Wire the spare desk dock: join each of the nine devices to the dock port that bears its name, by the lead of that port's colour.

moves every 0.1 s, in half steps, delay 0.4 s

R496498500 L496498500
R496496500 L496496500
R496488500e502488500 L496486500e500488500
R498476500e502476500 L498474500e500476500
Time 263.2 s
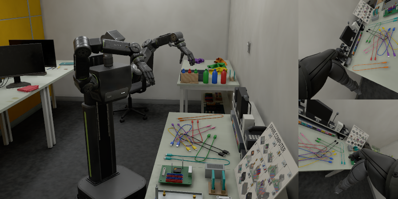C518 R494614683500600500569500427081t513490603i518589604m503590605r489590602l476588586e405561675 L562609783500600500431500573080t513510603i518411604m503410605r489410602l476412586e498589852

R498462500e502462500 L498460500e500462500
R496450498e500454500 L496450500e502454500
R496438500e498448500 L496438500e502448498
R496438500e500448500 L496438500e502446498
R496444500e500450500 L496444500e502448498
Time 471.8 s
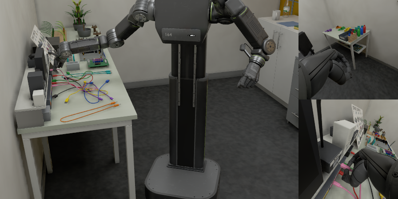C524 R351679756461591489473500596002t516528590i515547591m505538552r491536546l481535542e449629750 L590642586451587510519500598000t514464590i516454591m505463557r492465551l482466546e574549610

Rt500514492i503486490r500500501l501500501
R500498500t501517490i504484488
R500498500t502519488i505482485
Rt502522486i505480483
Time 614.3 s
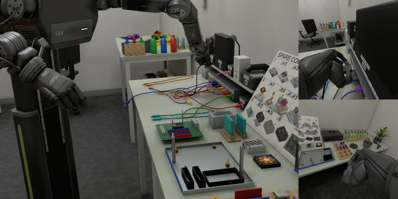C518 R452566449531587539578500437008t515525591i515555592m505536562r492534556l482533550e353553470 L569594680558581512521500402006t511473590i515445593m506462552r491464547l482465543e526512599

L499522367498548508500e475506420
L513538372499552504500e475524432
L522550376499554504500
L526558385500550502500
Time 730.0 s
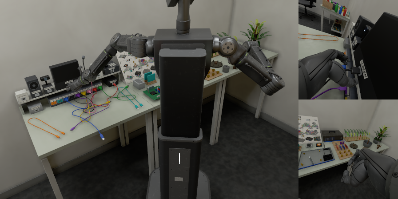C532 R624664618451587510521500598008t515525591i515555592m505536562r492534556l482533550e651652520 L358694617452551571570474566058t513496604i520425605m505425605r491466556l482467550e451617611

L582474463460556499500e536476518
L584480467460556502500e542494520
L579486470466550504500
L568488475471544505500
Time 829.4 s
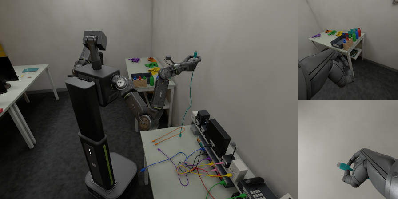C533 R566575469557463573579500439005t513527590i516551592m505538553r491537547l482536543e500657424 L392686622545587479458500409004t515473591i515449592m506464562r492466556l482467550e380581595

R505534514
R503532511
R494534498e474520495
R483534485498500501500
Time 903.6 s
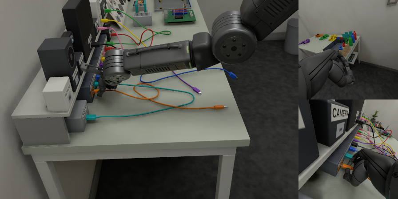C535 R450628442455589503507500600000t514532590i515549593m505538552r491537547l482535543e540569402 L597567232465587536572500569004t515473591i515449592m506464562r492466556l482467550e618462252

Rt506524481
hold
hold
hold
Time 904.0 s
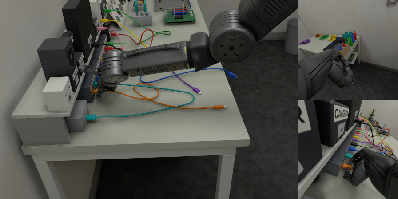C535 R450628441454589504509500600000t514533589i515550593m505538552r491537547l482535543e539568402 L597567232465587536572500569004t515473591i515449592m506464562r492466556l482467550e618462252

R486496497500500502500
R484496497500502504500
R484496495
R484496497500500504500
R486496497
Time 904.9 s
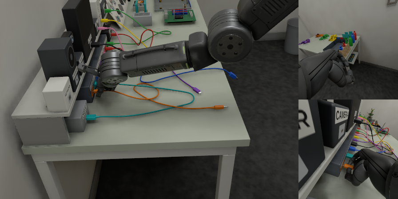C535 R449627441452588505511500599000t511534589i515551593m505538552r491537547l482535543e538567401 L598567232465587536572500569004t515473591i515449592m506464562r492466556l482467550e618462252

R500496498t506515490i506476482m500500502r500500501l500500501
Rt504501498i502491493m500500505r500498505l500499502
R500496498t503490503i500504498m500499509l501498506
Rt502488503i499506498r500498506l500499504
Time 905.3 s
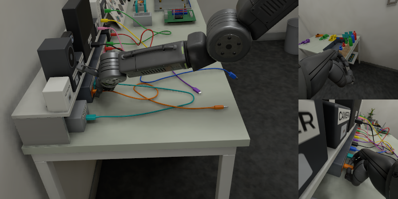C535 R448628441452588505511500599000t511534589i515551593m505538552r491537547l482535543e538567401 L597567232465587536572500570004t515473591i515449592m506464562r492466556l482467550e618462252

R502494498t501488503i499507499m500500502r500499504
R510484498t500495500m500500502l500500501
R522472501500496500500i500501500m500500502r500500502l500500501
R538466500500488498500t500501499
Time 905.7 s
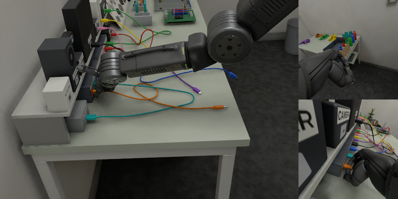C535 R448627441452588505510500599006t514527591i515554591m506536560r491534552l482533547e538568401 L597567232466587536572500570004t515473591i515449592m506464562r492466556l482467550e618462252

R556464498500478498500l501500501e583542524
R580460495500466496500e614546537
R600454492500454494500e636540552
R609454491502442494500l500500501
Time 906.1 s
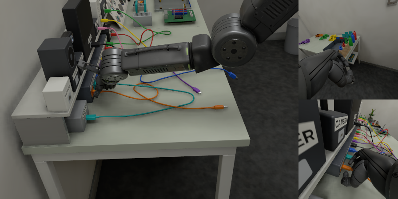C535 R451624440452588503508500600013t514522591i514557591m505537562r491534555l481533549e544572402 L597567232466587536572500570004t515473591i515449592m506464562r492466556l482467550e618462252

R603462488502434494500
R589478488500430496500
R575490487500428498500
R567496487498428500500e592448598
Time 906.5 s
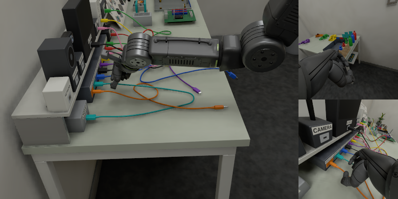C535 R467616439456589492482500598012t514522591i514557591m505537563r492534556l482533549e567579410 L597567232466587536572500569004t515473591i515449592m506464562r492466556l482467550e618462252

R565496487498428500500e580432604
R563496487498428500500e565414607
R565498489498430500500e547400608
R563498489498430500500e529386607
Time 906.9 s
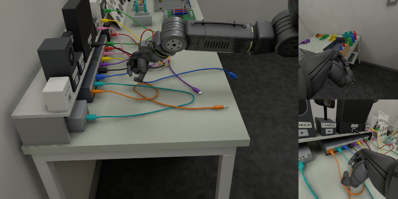C535 R482613436464590476442500582012t514522591i514557591m505537563r492534556l482533550e587574425 L597567232466587536572500569004t515473591i515449592m506464562r492466556l482467550e618462252

R563498487498430500500e514388593
R563498487498430500500e503400572
R563498489498430500500e504432544
R561498489500430500500e514480511
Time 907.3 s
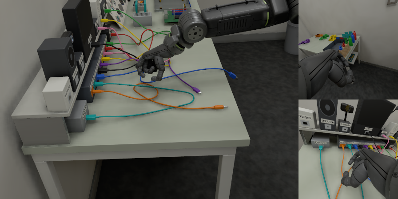C535 R493613433479590463413500550012t514522590i514557591m505537563r491534556l482533550e596558443 L597567232465587536572500569004t515473591i515449592m506464562r492466556l482467550e618462252

R561496487498430500500e521524481
R561496485498428502500e519544467
R561496483498428502500e505532476
R553500482498428500500
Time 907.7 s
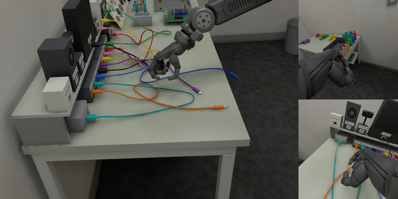C535 R505613430497590457400501509012t514522590i514557591m505537563r492534556l482533550e598546452 L597567232466587536572500569004t515473591i515449592m506464562r492466556l482467550e618462252

R545504484498430500500
R537508486498430498500
R533510485500430500500
R529512483500428498500e441484519
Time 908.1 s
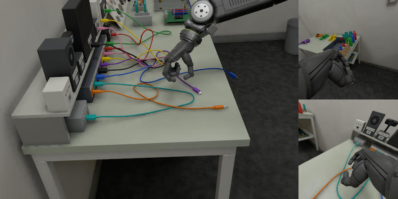C535 R516612427515590459406500465012t514522590i514557591m505537563r492534556l482533550e600551448 L597567232465587536572500570004t515473591i515449592m506464562r492466556l482467550e618462252

R529512483500428500500e437480521
R529512483500430498500e431468525
R529510483500430500500e429460525
R531510483500430500500e423456523
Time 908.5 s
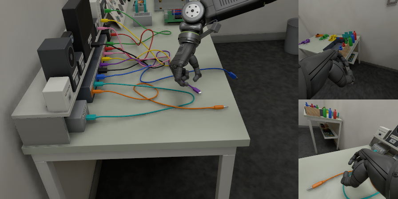C535 R523614424531590469430500429012t514522590i514557591m505537563r491534556l482533550e592550451 L597567232466587536572500570004t515473591i515449592m506464562r492466556l482467550e618462252

R531512481500432500500e421456517
R531518483500438498500e426464509
R529526485500446498500e430472501
R522538491500464500500e448494492
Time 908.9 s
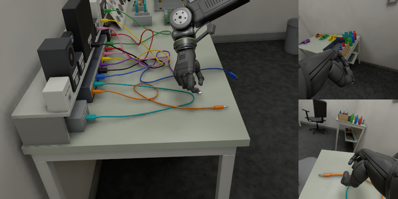C535 R528617422541590486467500406012t514522590i514557591m505537563r491534556l482533550e580543455 L597567232466587536572500570004t515473591i515449592m506464562r492466556l482467550e618462252

R516546495500480500500e464506488
R510534498e482508491
R506516500
hold
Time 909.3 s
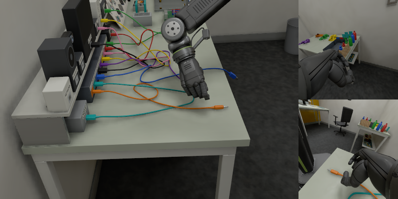C535 R533621419544590500501500400012t514522590i514557591m505537563r492534556l482533550e567539455 L597567232466587536572500570004t515473591i515449592m506464562r492466556l482467550e618462253

hold
hold
R516508501500504502500t500501500i500499500
R530516501500506504500t501506498i501495498m500500498r500500498l500500499
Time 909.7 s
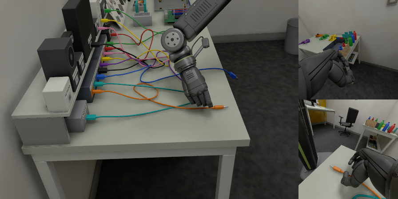C535 R534626419544590502504500400012t514522590i514557591m505537563r491534556l482533550e565540454 L597567232466587536572500570004t515473591i515449592m506464562r492466556l482467550e618462253

R534526503500506504500t500502500i500498500m500500499r500500499l500499500
R528528501500506502500t501506498i501495498m500500498r500500498l500500499
R516530501t500497501i500502502m500500501r500500501l501500501
R508528500
R502518500
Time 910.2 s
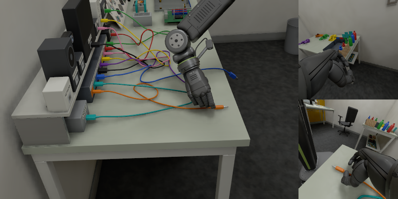C535 R537628420543590501502500400007t515525590i515554590m506537561r492534555l482533549e569541455 L597567232466587536572500570004t515473591i515449592m506464562r492466556l482467550e618462253

R502508500i499501500
hold
hold
Rt499500501i500502501
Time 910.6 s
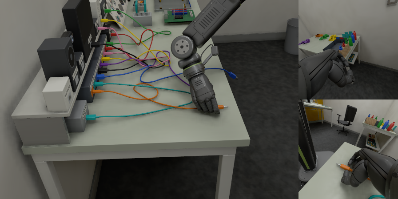C535 R539633420543590500500500400010t515523590i515555591m506537562r492534556l482533550e570544453 L597567232466587536572500570004t515473591i515449592m506464562r492466556l482467550e618462253

Rt499502501i500499501
Rt499504501i500496501
hold
Rt499504500i500495500
Ri500495500
hold
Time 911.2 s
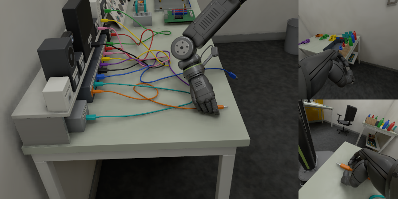C535 R539633420543590500500500400009t515524590i515554591m506537562r492534556l482533550e570544453 L597567232465587536572500570004t515473591i515449592m506464562r492466556l482467550e618462252

Rt499497500i500496500
Rt500502499i501497499
Rt501512494i503489493m500500498r500500498l500500498
Rt502522488i504482487m500500497
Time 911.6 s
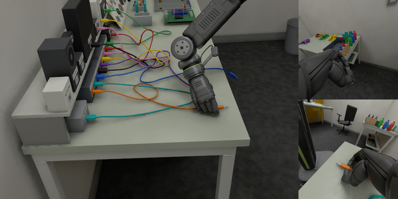C535 R539633420543590500500500400003t515527590i515549591m506537562r492534556l482533550e570544453 L597567232466587536572500570004t515473591i515449592m506464562r492466556l482467550e618462252

Rt503523485i505481484r500500497
Rt502524484i505479483m500500497l501500498
Ri505478483r500500498
Rm500500497r500500498l501500498
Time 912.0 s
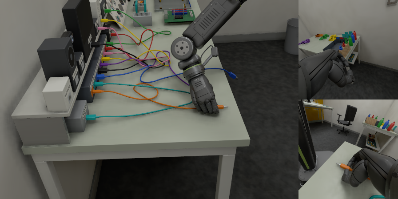C535 R539633419543590500500500400001t516528590i516547591m506537561r492534554l482533549e570544453 L597567232466587536572500570004t515473591i515449592m506464562r492466556l482467550e618462253

Rt502524483r500500498l500500498
hold
R504500502i505478482m500500498r500500498l500500498
R504488502
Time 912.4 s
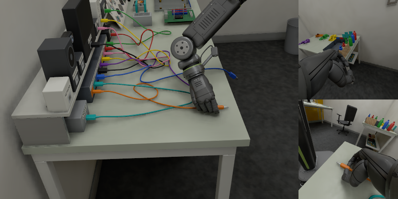C535 R539633420543591500500500400001t516528590i516547591m506537557r492534552l483533547e570544453 L597567232466587536572500570004t515473591i515449592m506464562r492466556l482467550e618462253

R504472502
R500450500500506502500t502522484i505479483m500500498r500501498l500501499
R498438502500514500500t501518488i504483487m500500498l500501498
R496438504500532500500t500514492i503487491m500500498r500501498
R492446506500548498500t500515491i503486490m500501499l500501499e566486513
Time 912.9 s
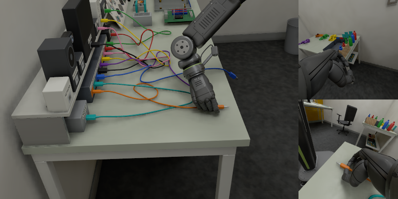C535 R539630420543590500500500400001t516529591i516547592m506537555r492534549l482533544e570543454 L597567232466587536572500570004t515473591i515449592m506464562r492466556l482467550e618462253

R490452508500560498500t501518489i504483488r500501499e592512500
R488456507498566498500t501520486i504482485e609532485
R488456507498570500500t502522484i505480483r499501500e611540473
R488456507498570500500t502524482i505478481r499501500e608538467
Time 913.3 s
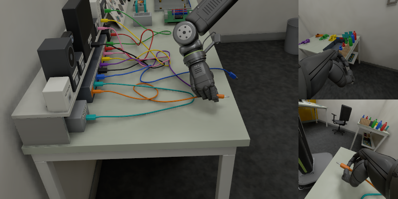C535 R538621420542591493483500401001t516528591i515547592m506537553r492535547l482534543e577536458 L597567232466587536572500570004t515473591i515449592m506464562r492466556l482467550e618462253

R488456507500570500500e600544454
R488458507500568500500e595552442
R484462503498568500500e583554436
R480468501498568500500e569554431
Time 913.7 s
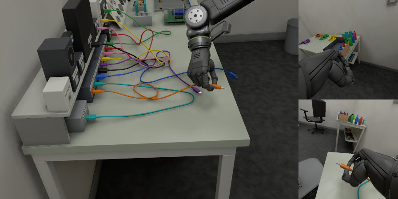C535 R535613421536590476445500417001t516528590i516547592m506538552r491536547l482535543e596542454 L597567232466587536572500570004t515473591i515449592m506464562r492466556l482467550e618462252

R478474499498568500500e557540438
R476476497500570500500e550526448
R476476497500568500500e544516456
R474474497500568500500
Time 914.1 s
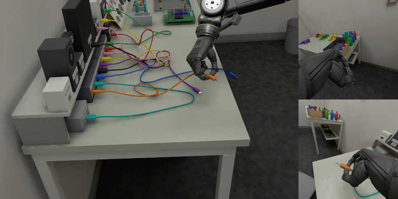C535 R532606421523590463415500447001t516529591i516547592m506538552r491536547l482535543e612551444 L597567232466587536572500570004t515473591i515449592m506464562r492466556l482467550e618462253

R474474497500568500500
R474476495500570500500
R476476495500570502500e521534443
R474476495500570502500e512530450
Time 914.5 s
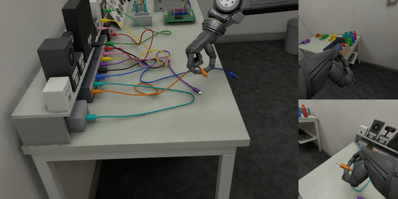C535 R526602420506590457401500487001t516529591i516547592m506538552r491536547l482535543e620555435 L597567232465587536572500570004t515473591i515449592m506464562r492466556l482467550e618462252

R470478495500568502500e498528464
R460482496500568500500e479534471
R450490500500568500500e455544476
R438494501500570500500e433550481
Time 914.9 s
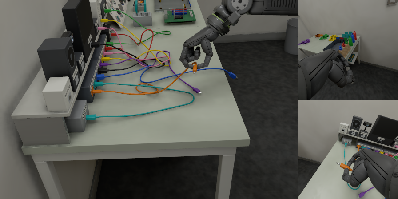C535 R521597420487590459405500530001t516529591i516547592m506538552r491536547l482535543e624561426 L597567232466587536572500570004t515473591i515449592m506464562r492466556l482467550e618462253

R432498503500570500500e414550490
R430498503500568500500e402544498
R436498505502562502500e402538496
R442496505502556502500e407554436
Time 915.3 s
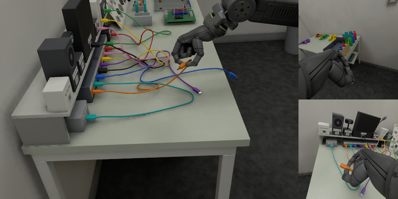C535 R512595419471590467425501567001t516529591i516547592m506538552r491536547l482535543e617568422 L597567232465587536572500570004t515473591i515449592m506464562r492466556l482467550e618462252

R442498505502552502500e399576329
R428502501500552500500e372566272
R410510494500550498500e349532297
R388514495500540496500e342498363
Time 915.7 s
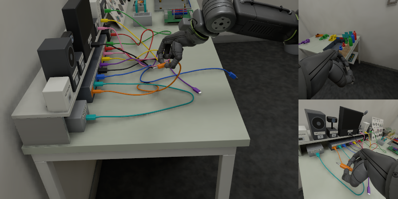C535 R499595420460590481457500590001t516529591i516547592m506538552r491536547l482535543e600576418 L597567232466587536572500570004t515473591i515449592m506464562r492466556l482467550e618462253

R374518501502528496500e344474401
R374518505502516496500e359462434
R384520501500510498500
R404522500500508500500
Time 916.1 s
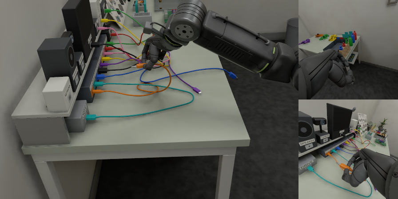C535 R481596420457590494488500599001t516529591i516547592m506538552r491536547l482535543e576584385 L597567231466587536572500570004t515473591i515449592m506464562r492466556l482467550e618462252

R424524501500508500500
R442524501500506500500
R458522500500506500500
R474514501
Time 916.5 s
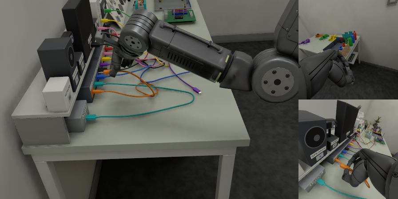C535 R461600421458591498496500600001t516529591i516547592m506538552r491536547l482535543e553577377 L597567232465587536572500570004t515473591i515449592m506464562r492466556l482467550e618462252

R488506501
Rt501520486i504481484
R500500500t500515490i503484488m500501499r500501499l500501499
Rt499511494i502488492
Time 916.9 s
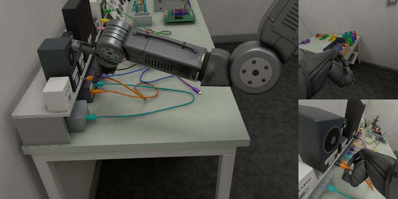C535 R453603421458591499499500600001t516529591i516547592m506538552r491536547l482535543e545573378 L597567232466587536572500570004t515473591i515449592m506464562r492466556l482467550e618462252

Rt500511494
hold
hold
hold
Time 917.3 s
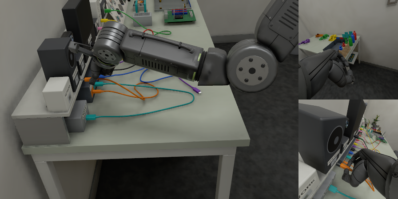C535 R453604421458591499499500600002t516529591i516547592m506539552r491537546l481536542e545573378 L597567232465587536572500570004t515473591i515449592m506464562r492466556l482467550e618462252

hold
Rm500499501r500500501l500499501
hold
R502500500500504502500
R502500500500510504500
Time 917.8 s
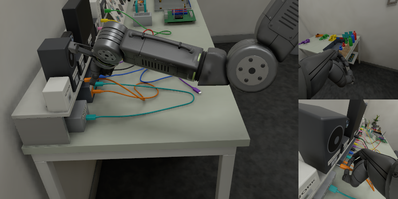C535 R452604421458591499499500600002t515528590i516547592m506538552r491537547l481535542e545573378 L597567232466587536572500570004t515473591i515449592m506464562r492466556l482467550e618462252

R500500500500518506500
R498500500500522506500
R498500500502520506500
R500500502502514504500
R502500502500508502500
hold
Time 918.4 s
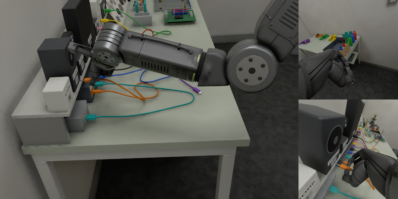C535 R452604421456590502506500600001t515528590i516547592m506538552r491537547l481535543e544572377 L597567232466587536572500570004t515473591i515449592m506464562r492466556l482467550e618462252

hold
hold
hold
R500498500500502500500
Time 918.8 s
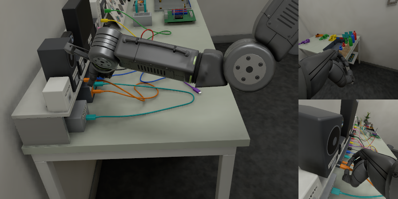C535 R452604421454589506514500599001t515528590i516547592m506538552r491537547l481535543e542571376 L597567232466587536572500570004t515473591i515449592m506464562r492466556l482467550e618462252

hold
R498498500
hold
R498498502t503511495
R498498502
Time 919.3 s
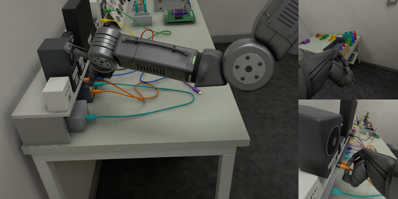C535 R452604421454589507516500599001t515528590i516547592m506538552r491537547l481535543e542571376 L597567232466587536572500570004t515473591i515449592m506464562r492466556l482467550e618462252

R496498502
R494498502500500502500
R492498502
R492496502t501515492i502487490
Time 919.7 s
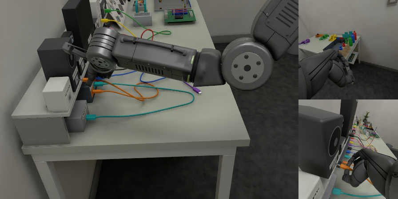C535 R451604421454589507516500599002t516528590i516546592m506538552r491537547l481535543e541571376 L597567232466587536572500570004t515473591i515449592m506464562r492466556l482467550e618462252

R492496502500500502500t503517490i503485488
R494498502t503519488i503483486
Rt504522486i504481485
Rt504524484i505480484
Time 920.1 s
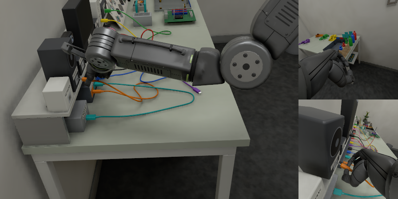C535 R450604421454588507516501599002t515528591i516546592m506538552r491537547l481535543e541570376 L597567232465587536572500570004t515473591i515449592m506464562r492466556l482467550e618462252

Rt504525483i505479483
hold
R502498502500496500500
R506498502500492500500
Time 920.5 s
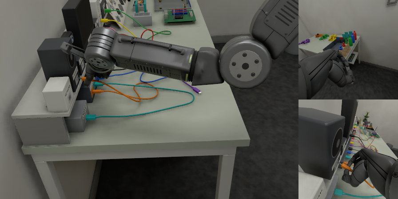C535 R450604421453588507516501599001t515528591i516546591m506538552r491537547l481535543e540570376 L597567232465587536572500569004t515473591i515449592m506464562r492466556l482467550e618462252

R508500502500488498500
R508500502500486496500t503520486i505482485r500500499
R506498502500482494500t502516490i504485489m500501499l500501499
R506498502500478492500t501511493i502489493
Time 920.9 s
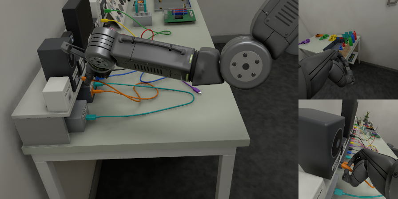C535 R450604421453588506514501599001t516529591i516546592m506538552r491537547l481535543e541571377 L597567232466587536572500570004t515473591i515449592m506464562r492466556l482467550e618462252

R504498502500480492500
R502498502498484494500l501500500
R502498502498490496500
hold
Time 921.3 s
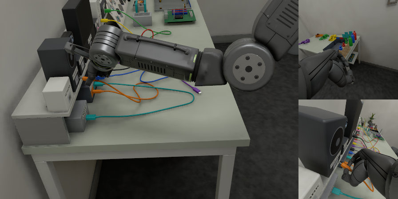C535 R451604421457590501501500600002t517528591i516547592m506539552r491537546l481536542e543572378 L597567232466587536572500570004t515473591i515449592m506464562r492466556l482467550e618462253

hold
Rm500499501l500499501
hold
hold
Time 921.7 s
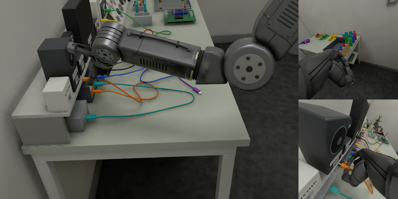C535 R451604421459591497495501600002t516528590i517546592m506538552r491537546l481536542e544573379 L597567232466587536572500570004t515473591i515449592m506464562r492466556l482467550e618462252

R502498500502506494500
R502498500503512488500
R500498498501514486500
R500498498501514486500
R502498500500510490500
hold
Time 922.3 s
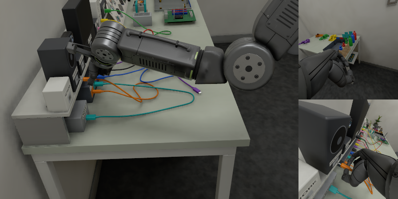C535 R451604421462592500499500600001t516528590i517546592m506538552r491537546l481535543e542572379 L597567232465587536572500570004t515473591i515449592m506464562r492466556l482467550e618462252

hold
hold
hold
R500498500
